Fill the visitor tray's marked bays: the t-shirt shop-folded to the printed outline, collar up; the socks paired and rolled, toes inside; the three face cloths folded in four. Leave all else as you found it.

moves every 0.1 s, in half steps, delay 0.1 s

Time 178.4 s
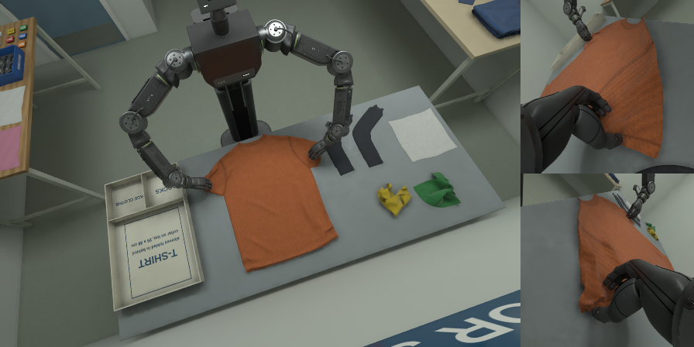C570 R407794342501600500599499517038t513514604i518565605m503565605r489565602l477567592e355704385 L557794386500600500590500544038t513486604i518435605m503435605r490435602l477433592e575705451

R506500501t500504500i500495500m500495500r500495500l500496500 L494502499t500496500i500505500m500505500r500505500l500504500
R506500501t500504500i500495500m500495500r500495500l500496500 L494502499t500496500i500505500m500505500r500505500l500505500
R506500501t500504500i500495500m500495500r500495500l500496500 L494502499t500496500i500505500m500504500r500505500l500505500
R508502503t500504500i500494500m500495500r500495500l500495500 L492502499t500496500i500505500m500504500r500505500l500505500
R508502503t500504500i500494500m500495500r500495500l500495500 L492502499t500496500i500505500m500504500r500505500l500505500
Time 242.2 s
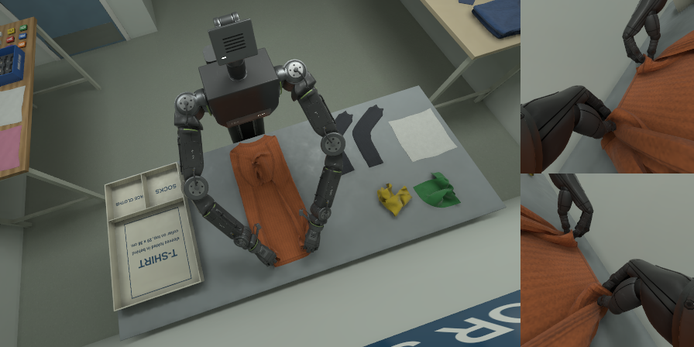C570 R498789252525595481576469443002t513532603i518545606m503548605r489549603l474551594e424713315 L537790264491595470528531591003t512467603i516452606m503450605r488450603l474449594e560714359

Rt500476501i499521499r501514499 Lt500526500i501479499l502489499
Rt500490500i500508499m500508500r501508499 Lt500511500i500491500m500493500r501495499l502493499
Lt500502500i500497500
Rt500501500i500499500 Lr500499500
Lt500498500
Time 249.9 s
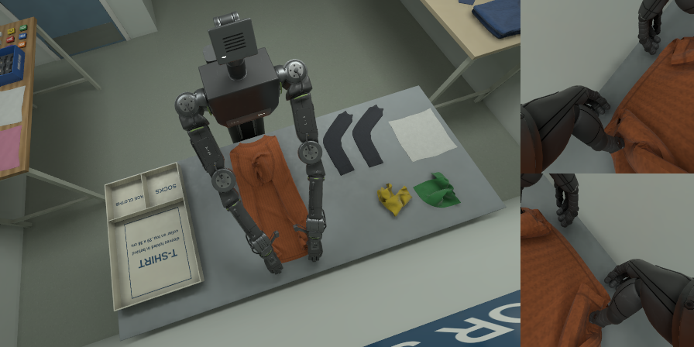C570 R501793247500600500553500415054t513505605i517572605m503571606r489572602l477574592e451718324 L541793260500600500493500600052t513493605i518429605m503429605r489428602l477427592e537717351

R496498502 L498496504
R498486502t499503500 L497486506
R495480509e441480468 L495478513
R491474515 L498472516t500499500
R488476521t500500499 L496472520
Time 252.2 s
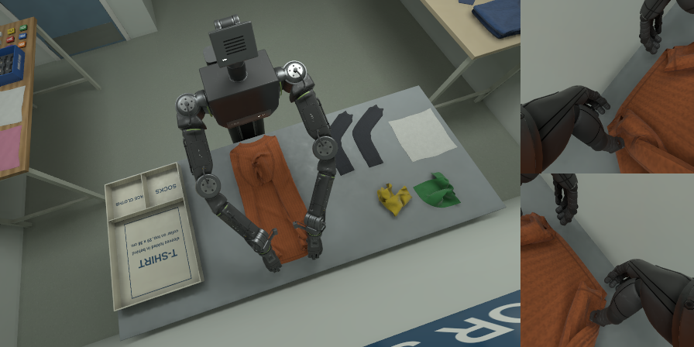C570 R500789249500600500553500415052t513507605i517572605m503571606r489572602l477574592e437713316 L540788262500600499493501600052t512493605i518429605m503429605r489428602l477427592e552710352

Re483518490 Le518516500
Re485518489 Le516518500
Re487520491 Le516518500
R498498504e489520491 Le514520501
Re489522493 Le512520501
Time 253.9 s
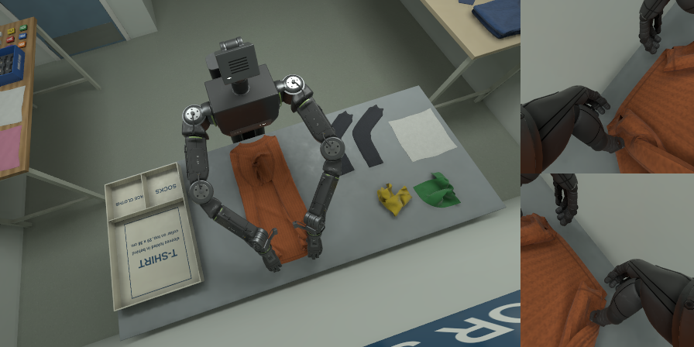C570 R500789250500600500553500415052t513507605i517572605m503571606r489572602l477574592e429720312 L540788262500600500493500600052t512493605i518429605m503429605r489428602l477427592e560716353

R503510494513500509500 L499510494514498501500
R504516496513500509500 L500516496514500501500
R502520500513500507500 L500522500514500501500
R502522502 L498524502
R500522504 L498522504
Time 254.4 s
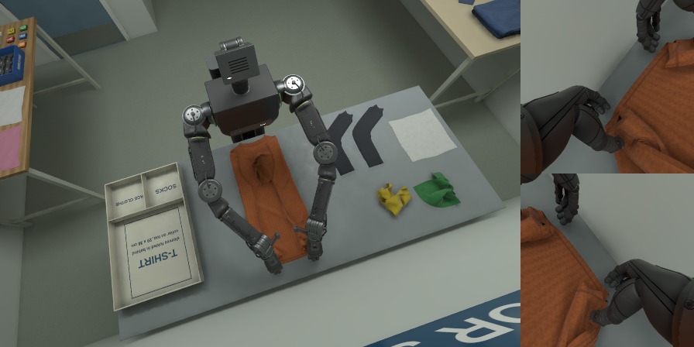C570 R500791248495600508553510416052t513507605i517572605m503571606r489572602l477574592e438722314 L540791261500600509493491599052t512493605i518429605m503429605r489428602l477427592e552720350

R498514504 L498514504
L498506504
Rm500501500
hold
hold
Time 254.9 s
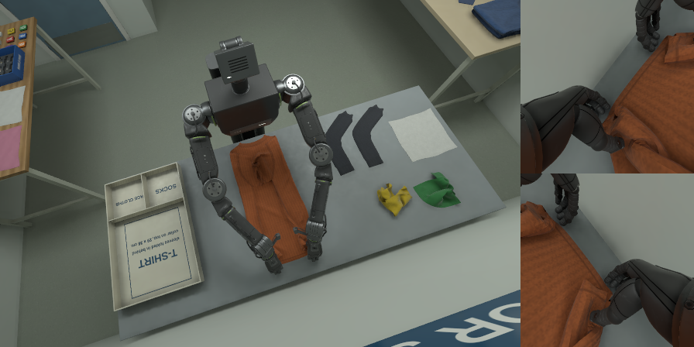C570 R500794248494599510553512416052t513507605i517572605m503571605r489572602l477574592e441724315 L540794261499599512493488599052t512493605i518428605m503428605r489428602l477427592e549723349

R497506506t500505500i500495500m500495500r500495500l500495500 L499504506t500495500i500506500m500505500r500505500l500504500
R495506509 L499504508
Rr500495500 L499504510r500505500
R493506511t500504500m500495500r500495500l500496500 L499504512t500496500i500505500m500505500r500505500l500503500
R493506511t500504500i500495500m500495500r500495500l500496500 L499504512t500496500i500505500m500505500r500505500l500504500
R493508513t500504500i500498500m500495500r500494500l500496500 L499504512t500496500i500505500r500505500
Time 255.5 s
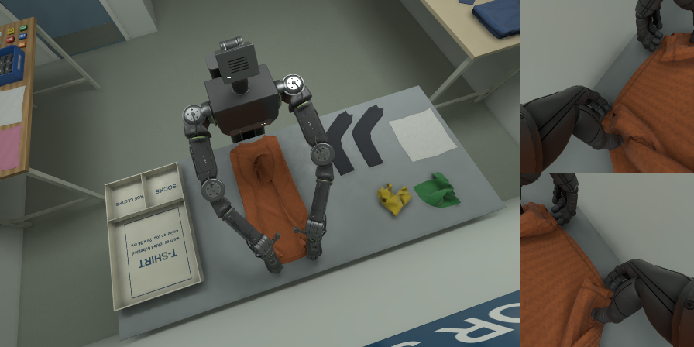C570 R500794248494599510553511416044t513512605i517571605m503565605r489565603l477567592e440724314 L540794262499599511493489599042t512488605i518433605m503435605r489435602l477432592e551722350

Rt500504500i501500500m500495500r500494500l500496500 L499504510t500496500i500505500m500505500r500505500l500503500
R493508511t500504500m500495500r500494500l500496500 L499504510t500496500i500505500m500504500r500505500l500503500
R493508511t500504500m500495500r500494500l500496500 L499506510t500496500m500505500r500505500l500503500
R493508513t500504500m500495500r500494500l500495500 L499506510t500495500i500504500m500505500r500505500l500503500
Rt500505500i500498501m500495500r500494500l500495500 L499506510t500495500i500504500r500505500l500504500
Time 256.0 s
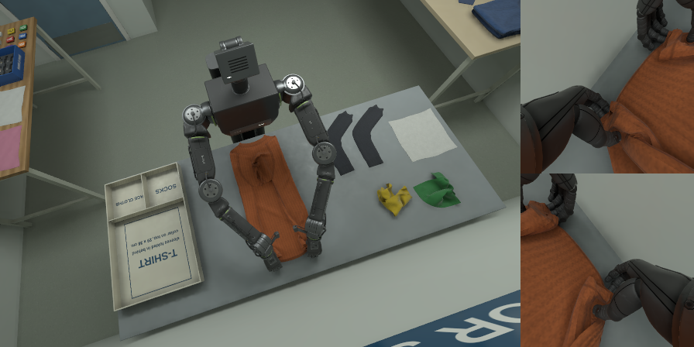C570 R499794250495599510552511416037t513517605i518575605m503557605r489556603l477561592e437724314 L540794263499599512493488599031t512483605i518438605m503442605r489442602l477437592e552722350

R495508511t500505500i500498501m500495500r500494500l500495500 L499506512t500495500m500505500r500505500
R495510511t500505500m500495500r500494500l500495500 L499506512t501495500i500504500m500505500r500505500l500504500
R493510511t500505500i500499500m500495500r500494500l500495500 L499506510t501495500i500504500m500505500r500505500l500504500
R493510511t500505500i500499500m500495500r500494499l500494500 L499506508t501495500m500505500r500505500l500505500
R493510511t500505500m500494500r500494499l500494500 L499506508t500495500i500504500m500505500r500506500l500505500
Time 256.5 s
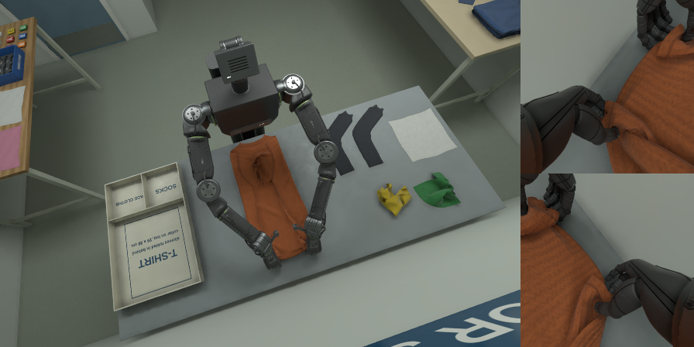C570 R499794251495599509552511416031t512521605i517578605m503551606r489548603l477554592e435723313 L540794265499599512493488599020t512478605i518442605m503448605r489449602l477442592e554721351

R493510511t500506500m500494500r500494500l500494500 L499506510t500495500i500504500m500505500r500506500l500505500
R495510511t500506500i501497501m500493499r500495500l500494500 Lt501495500i500504500m500505500r500506500l500506500
Rt500506500m500493499r500495500l500494500 L501508508t501494500i500504500m500506500r500506500l500506500
Rt501507500m500492499l501494500 Lt501494500i500505500m500507499r500506500l500506500
R496512504t501507499i500497500l501495500 L500508504t501498500i500505500m500508499l500506500
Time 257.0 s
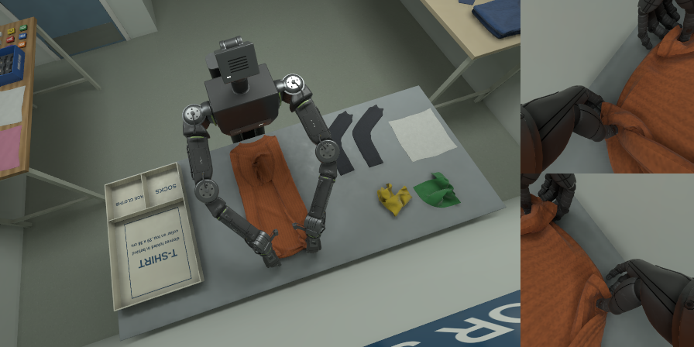C570 R498794252494599510552511416023t512527605i517581605m503545607r489539602l476544592e434723313 L540794266499599512493488599010t512473605i518447605m503453607r489458603l477451592e556721351

R496512504t501512496i500492501m501494497r500515500l499506500 Li500506500m501503498l500506500
Rt504529487i500482500m502489494r500515500l500513499 Li499506500m501502498l500506500
Rt507542474i500473498m502485490 Li499507499
Rt507542472i499473497m502483490 Li500508499
Rt504536475i499482497m501480489r500499500l501501500 Li500508499
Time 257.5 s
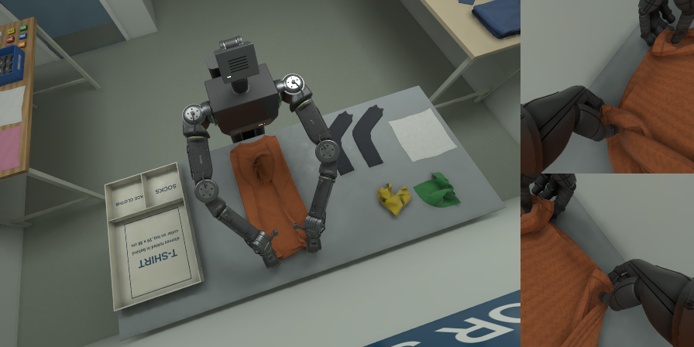C570 R498794252494599510553511416000t517542601i518563605m504546607r489552602l476553591e434723313 L540794266499599512493488599008t512474605i518452606m503455606r489461603l476459592e556721351

Rt501528479i500486497m502479490l500498500 Li500508498
Rt500524482i500485497m503482491r500497500 Li499508497
Rt499523483i500484496r500497500l500497500 Lt502482495i499509497m500505498
Ri500483496m501494496 Lt504466485i498517492m501509495
R496504500m500499499r500498500 L500504504t507455472i497525486m501513492
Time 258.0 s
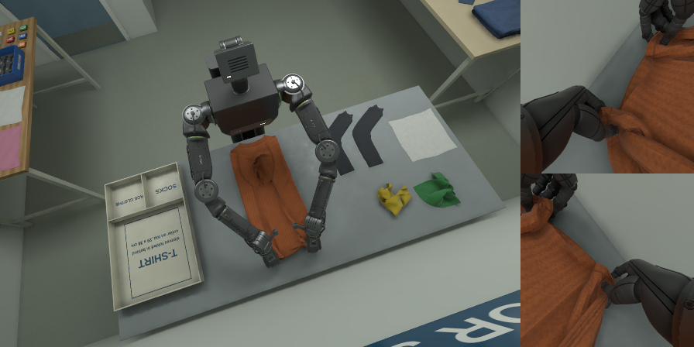C570 R498794253494599510553511416000t520553597i517564605m505527599r489549602l477551591e433723313 L540794266499599512493488599005t512473605i518456606m503455606r489461603l476460592e556721351

R496496502496502500500t499521483l500499500 L500496504494500501500t507455471i497526485m501514492
R494484503492502497500 L501484506490500499500e525478506
R493468507487500493500e459472490 L499468510484500500500
R491454513485500491500e451466491 L495454515482500498500i497527485m501515492
R492444517485500489500t499517485e455462490 L494444519480500498500
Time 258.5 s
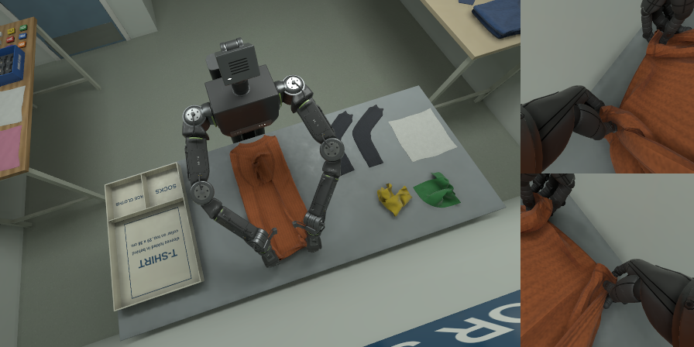C570 R497791252497600505553506415000t519556596i516567605m505527598r489548602l477550591e429721312 L540791266500600506493494600002t512470605i518455606m504454606r489461603l476460592e560717353

R492442521485500489500 L494442519482502500500
R492442519487500491500 L494442521484500500500
R492444521487500491500 L494444521486500499500m502516492
R492444521487500491500 L494444523484500500500
R492444525487500491500 L492444525486500499500
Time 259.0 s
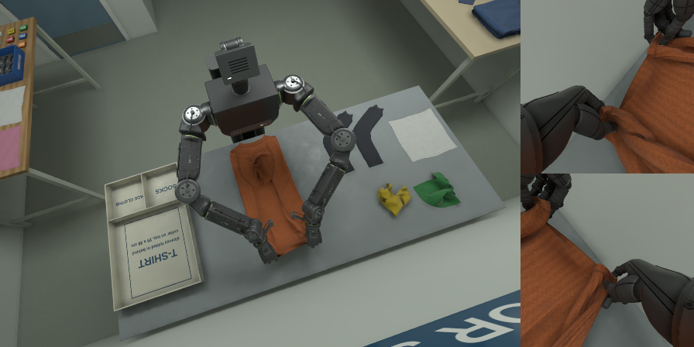C570 R496779256504600493553492415000t519557596i516567605m505527598r489548602l477550591e418713310 L539779269501600492493508599002t512470605i518455606m503454607r489461603l476460592e569709358

R492444525489500493500 L493444527486500499500m501516491
R493444527489500493500 L493446527488500499500
R491448527491500495500 L491448527488500499500e522476522
R491448529491500495500 L491446529490500499500
R491448529491500495500e470474505 L491448531490500499500
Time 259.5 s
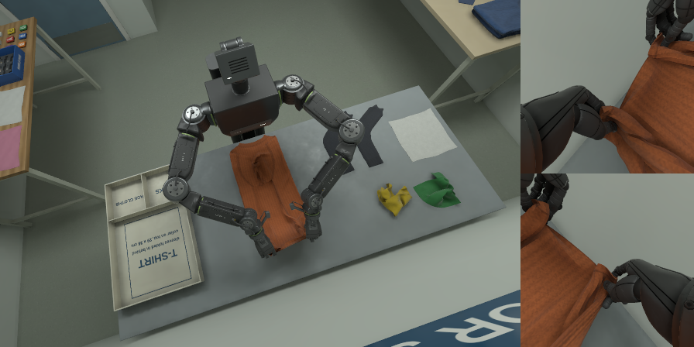C570 R495767261509598485552482416000t519557595i516567605m505527598r489548602l477550591e409710311 L537767274502598482493518598002t512469604i518455606m504454607r489461603l476460592e576704364

R489448531491500495500 L489448533490502501500
R489448533491500495500 L489450533490500501500
R489450535489500495500 L489450535490500499500
R487452535489500493500 L489452535490500499500
R488454537491500493500 L490454537488500499500
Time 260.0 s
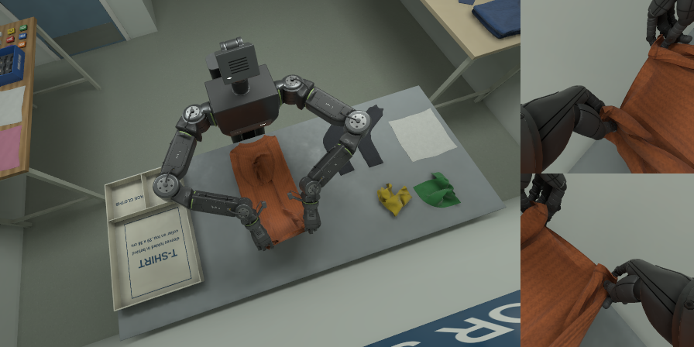C570 R493756267513597478551474418000t519557595i516567605m505527598r489548602l477550591e402705312 L535756281502597474493526596002t512469604i518455606m504454607r489461603l476460592e581700370

R488454537491500495500 L488454537490500499500e516484523
R488456539493500495500 L488456539490500499500e516482525
R488458541491500495500 L488458541490500499500e514480523
R486460544493500495500 L486460544492500499500e514486523
R486460546491498495500 L484462546492500501500e514490523
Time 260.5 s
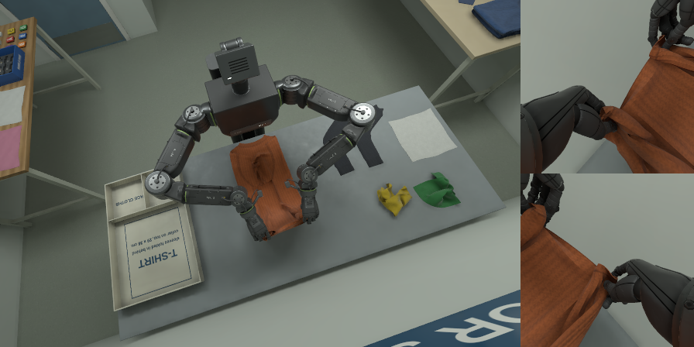C570 R490747274517594472549467420000t519557595i516567605m505527598r489548602l477550591e396703314 L533747288503594467493533594002t512469604i518455606m504454607r489461603l476460592e585697375

R484464546494498497500 L486464546492500501500t507458472e512492521
R486468542494500497500 L486468544492500501500
R488472537494500497500 L488472539494502499500
R489478533 L489478533494500499500
R492484525498500498500 L492484523
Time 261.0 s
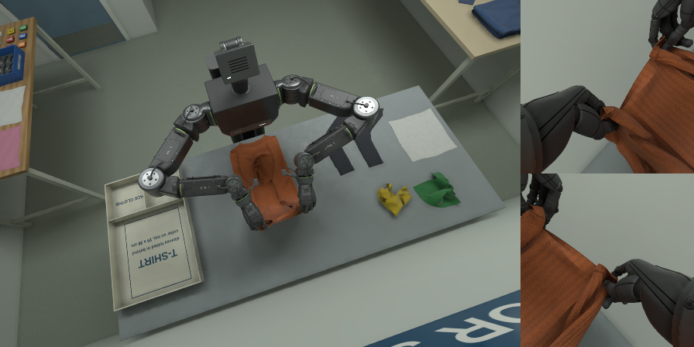C570 R487739284521592466549460422000t519557595i516567605m505527598r489548602l477550591e391700316 L529739298503592461494539592002t512469604i518454606m504454607r489461603l476460592e588695380

L495492513498500500500
L499496506
hold
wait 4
R500500500 L500500500
L500500498
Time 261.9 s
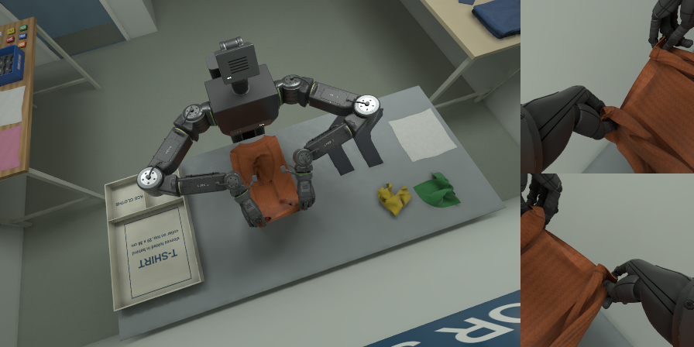C570 R486737286521592466548460422000t519557595i516567605m505527598r489548602l477550591e390700317 L529737300503591460493540591002t512469604i518454606m504454607r489461603l476460592e588694381

hold
hold
hold
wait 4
B495500500
B485500500
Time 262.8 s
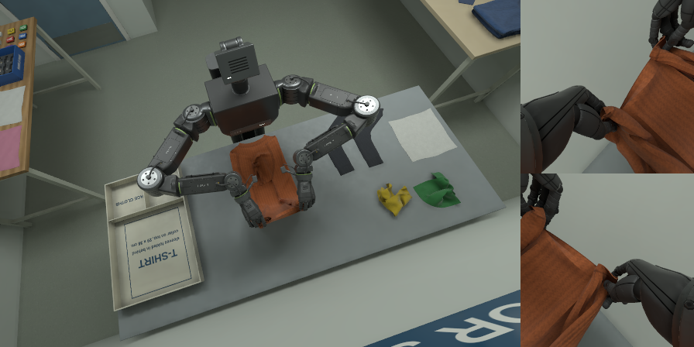C570 R487737286521592466548460422000t519557595i516567605m505527598r489548602l477550591e390700317 L529738299503592460493540591002t512469604i518454606m504454607r489461603l476460592e588695381

B474500500
B463500500
B453500500
B445500500
B440500500
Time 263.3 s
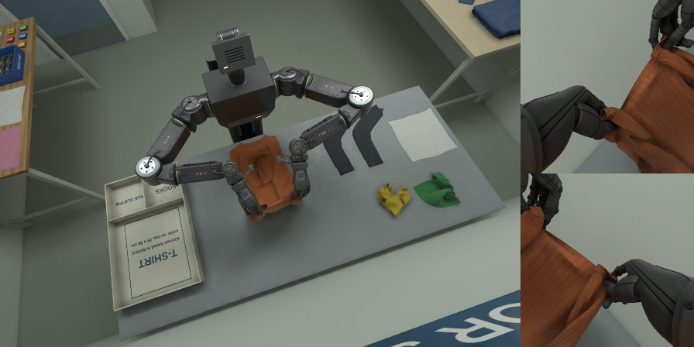C570 R482737300521592466548460422000t519557595i516567605m505527598r489548602l477550591e385700331 L524738314503592460493540591002t512469604i518454606m504454607r489461603l476460592e584694396

B436500500
B433500500
B432500500
B434500500
B439500500
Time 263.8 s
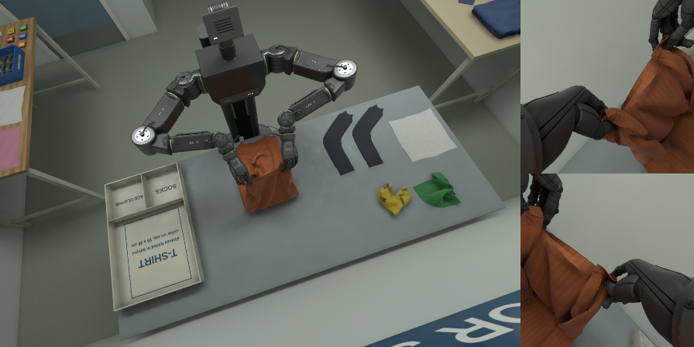C570 R471737333521592466548460422000t519557595i516567605m505527598r489548602l477550591e375700364 L514737347503592460493540591002t512469604i518454606m504454607r489461603l476460592e573694428

B445500500
B452500500
B461500500
B471500500
B482500500
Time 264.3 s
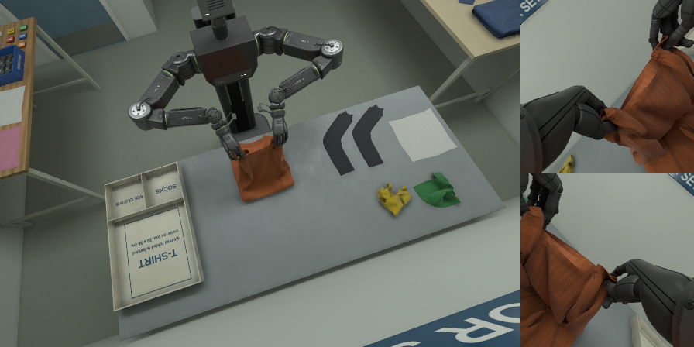C570 R463737360521592466548460422000t519557595i516567605m505527598r489548602l477550591e366700391 L505737374503591460493540591002t512469604i518454606m504454607r489461603l476460592e564695455

hold
hold
hold
hold
hold
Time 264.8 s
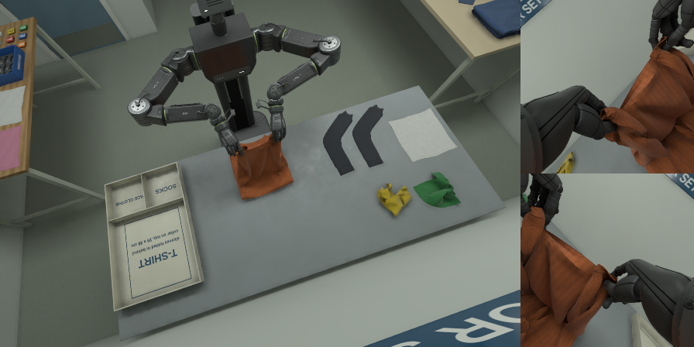C570 R462738364521592466548460422000t519557595i516567605m505527598r489548602l477550591e365700395 L504738377503592460493540591002t512469604i518454606m504454607r489461603l476460592e563695459

hold
hold
hold
hold
hold
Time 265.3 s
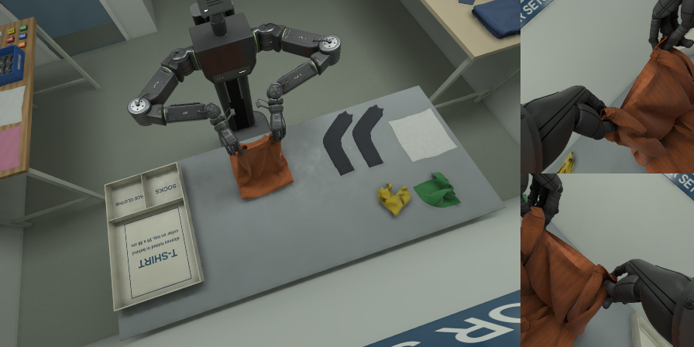C570 R461737364521592466548460422000t519557595i516567605m505527598r489548602l477550591e365700395 L504737378503591460493540591002t512469604i518454606m504454607r489461603l476460592e563695459

hold
R497504508 L497504508
R495512513502500502500 L495512513502500500500
R492524519504500502500 L494522519504500500500
R490530523504500504500 L492530523506500501500
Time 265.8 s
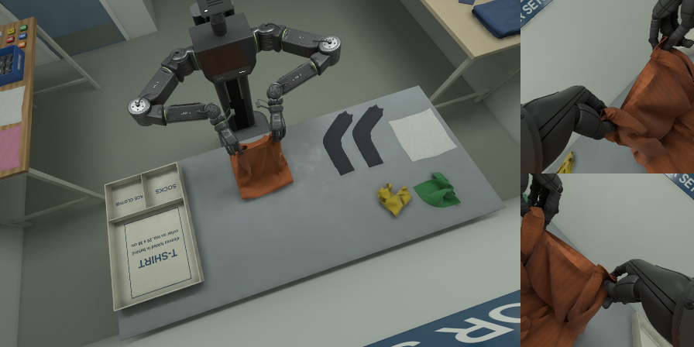C570 R461738365521592466548460422000t519557595i516567605m505527598r489548602l477550591e364701395 L503738378503592460493540591002t512469604i518454606m504454607r489461603l476460592e563695459

R489536527504500504500 L491536527508500501500
R489540529506500503500 L489540529508500501500
R489542529506500503500 L489544529508500499500
R489544529506500503500 L489546529508500499500
R491544529507500505500 L491546529508500501500e500514496
